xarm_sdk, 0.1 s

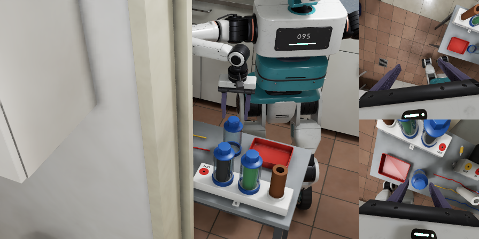R 318 -263 192, 0 0 -100, -19 -98 0, 69. L 373 233 400, 0 0 -100, 0 -100 0, 128. Base. Camera 1590 -475 1248, -77 0 -64, 3 100 -3
right.set_servo_cartesian([318.3, -262.8, 192.2, -179.9, -0.2, -11.2])
right.set_gripper_position(460)
left.set_servo_cartesian([373.2, 232.7, 400.4, 180.0, 0.0, 0.1])
left.set_gripper_position(850)
base.move(0.0, 0.0, 0.0)

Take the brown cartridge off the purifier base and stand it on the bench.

right.set_servo_cartesian([348.0, -247.8, 222.2, -179.9, -0.2, -9.2])
left.set_servo_cartesian([373.5, 233.0, 400.1, 180.0, 0.0, 0.1])
base.move(-0.1, 0.0, 0.0)
